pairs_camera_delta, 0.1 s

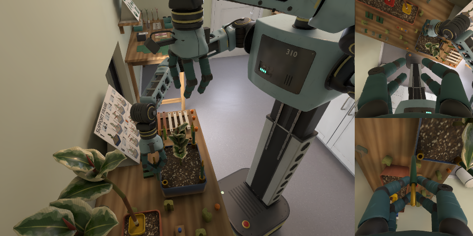R -80 186 715, 15 92 36, 96 -22 18, 7, tips 18 -13 130, 19 11 131, -19 5 128, -19 -6 128. L 28 -77 456, 6 76 65, -45 -56 70, 30, tips 19 23 131, 19 -23 131, -19 -23 131, -19 23 131. Base. Camera 834, -6 -76 -65

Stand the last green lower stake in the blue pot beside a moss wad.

R: position x=+2 y=+2 z=-4 rotation rx=-0.6 ry=-0.4 rz=-0.4 grip=-7 thumb thumb_x=+0 thumb_y=+15 thumb_z=-7 index index_x=+0 index_y=-23 index_z=-13 middle middle_x=+0 middle_y=-16 middle_z=-10 ring ring_x=+0 ring_y=+16 ring_z=-10 | L: position x=+0 y=-1 z=+0 grip=-1 thumb thumb_x=+0 thumb_y=+0 thumb_z=-1 index index_x=+0 index_y=+0 index_z=+0 middle middle_x=+0 middle_y=+0 middle_z=+0 ring ring_x=+0 ring_y=+0 ring_z=+0 | base forward=+0 left=+0 turn_left=+0.0
